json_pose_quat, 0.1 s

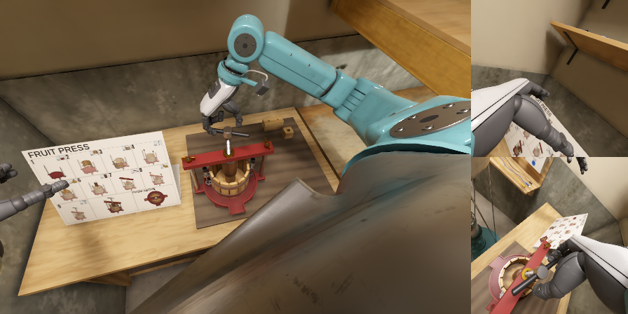R 384 -264 363, -12 -22 -97, 46 85 -25, 37, tips 15 11 125, 16 82 125, 6 44 74. L 433 120 454, 55 -77 -32, -81 -59 1, 96, tips 15 12 123, 21 -106 124, 4 -106 125. Base. Head -39 55. Camera 75 -45 765, 44 -36 -82, -63 -77 0
{"right": {"position": [0.384, -0.264, 0.363], "rotation": [0.032, -0.241, -0.962, 0.123], "gripper": 0.037, "thumb": [0.015, 0.011, 0.125], "index": [0.016, 0.082, 0.125], "middle": [0.006, 0.044, 0.074]}, "left": {"position": [0.433, 0.120, 0.454], "rotation": [0.267, 0.724, -0.368, 0.518], "gripper": 0.096, "thumb": [0.015, 0.012, 0.123], "index": [0.021, -0.106, 0.124], "middle": [0.004, -0.106, 0.125]}, "base": [0.000, 0.000, 0.000], "head": [-0.686, 0.961]}

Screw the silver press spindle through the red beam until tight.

{"right": {"position": [0.382, -0.266, 0.357], "rotation": [0.014, -0.243, -0.968, 0.064], "index": [0.016, 0.082, 0.126]}, "head": [-0.685, 0.961]}
